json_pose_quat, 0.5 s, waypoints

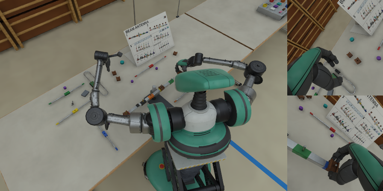R 535 -83 114, -1 0 -100, 88 47 -1, 27, tips 15 25 124, 24 66 126, 6 67 125, -10 43 56, -22 42 51. L 579 413 238, 0 -1 -100, -100 -1 0, 37, tips 15 -21 124, 24 -73 125, 6 -73 125, -10 -40 66, -21 -39 59. Base. Camera -353 353 1157, 58 -11 -81, -20 -98 -2
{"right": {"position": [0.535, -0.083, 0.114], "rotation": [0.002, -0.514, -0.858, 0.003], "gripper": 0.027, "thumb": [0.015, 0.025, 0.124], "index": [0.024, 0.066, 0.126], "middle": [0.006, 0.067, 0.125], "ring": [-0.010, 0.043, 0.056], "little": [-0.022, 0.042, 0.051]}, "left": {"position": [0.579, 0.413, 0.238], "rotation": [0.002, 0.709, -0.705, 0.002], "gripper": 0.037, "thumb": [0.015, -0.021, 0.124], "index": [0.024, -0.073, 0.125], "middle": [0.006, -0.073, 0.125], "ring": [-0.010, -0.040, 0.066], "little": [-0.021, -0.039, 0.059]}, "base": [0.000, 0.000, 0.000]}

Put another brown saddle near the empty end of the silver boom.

{"right": {"position": [0.535, -0.083, 0.108], "gripper": 0.031, "thumb": [0.015, 0.022, 0.124], "index": [0.024, 0.069, 0.126], "middle": [0.006, 0.070, 0.125], "ring": [-0.011, 0.043, 0.056], "little": [-0.022, 0.041, 0.051]}}
